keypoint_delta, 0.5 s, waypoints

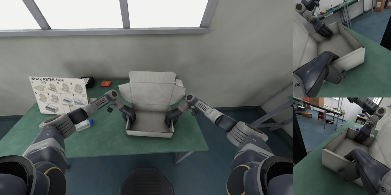R 167 658 320, -9 92 -38, -99 -11 -3, 5, tips 15 32 124, 21 52 125, 4 52 124, -13 49 122, -28 50 109. L -133 664 352, -5 95 -29, -99 -3 10, 10, tips 16 -38 122, 20 -64 125, 4 -64 124, -12 -64 121, -29 -68 110. Base. Head 0 48. Camera 1453, 0 74 67, 100 0 0

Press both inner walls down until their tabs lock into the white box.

R500501501495499500505500500t500510497i499492496m500499500r500499499l500500500 L501507503480494484524494479t499515502i501492501m500492501r500493501l502494500 B500500500
